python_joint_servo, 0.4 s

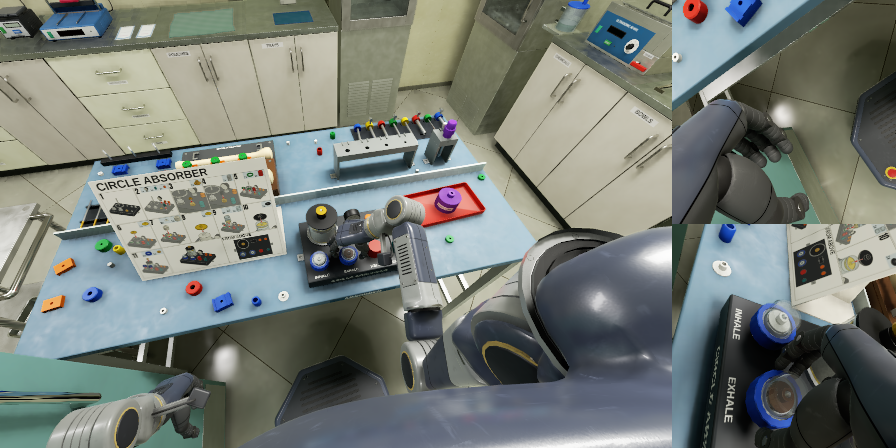R joints -19 5 32 95 32 -89 -72, 412 -163 71, 0 0 -100, 49 87 -1, 57, tips 15 10 125, 24 83 126, 6 82 125, -10 42 56, -22 41 51. L joints -26 -51 26 133 19 -76 7, 157 252 93, -47 0 -88, -88 0 47, 40, tips 15 -19 124, 21 -74 125, 4 -74 126, -12 -75 122, -27 -77 109. Torso joints 739. Base. Head -18 56. Camera 98 -22 738, 53 -17 -83, -31 -95 0
right.servo_j([-0.326, 0.088, 0.566, 1.665, 0.567, -1.551, -1.256])
right.gripper.move(0.057)
right.move_thumb(0.015, 0.010, 0.125)
right.move_index(0.024, 0.083, 0.126)
right.move_middle(0.006, 0.082, 0.125)
right.move_ring(-0.010, 0.042, 0.056)
right.move_little(-0.022, 0.041, 0.051)
left.servo_j([-0.447, -0.898, 0.462, 2.323, 0.337, -1.327, 0.120])
left.gripper.move(0.040)
left.move_thumb(0.015, -0.019, 0.124)
left.move_index(0.021, -0.074, 0.125)
left.move_middle(0.004, -0.074, 0.126)
left.move_ring(-0.012, -0.075, 0.122)
left.move_little(-0.027, -0.077, 0.109)
torso.move(0.739)
base.move(0.000, 0.000, 0.000)
head.move(-0.319, 0.983)

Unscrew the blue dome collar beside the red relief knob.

right.servo_j([-0.436, -0.166, 0.379, 1.868, 0.211, -1.092, -0.254])
right.gripper.move(0.058)
right.move_index(0.023, 0.083, 0.125)
right.move_middle(0.007, 0.083, 0.125)
right.move_ring(-0.010, 0.040, 0.064)
right.move_little(-0.021, 0.040, 0.056)
left.servo_j([-0.448, -0.896, 0.462, 2.322, 0.337, -1.328, 0.120])
left.move_thumb(0.015, -0.019, 0.125)
left.move_index(0.021, -0.074, 0.126)
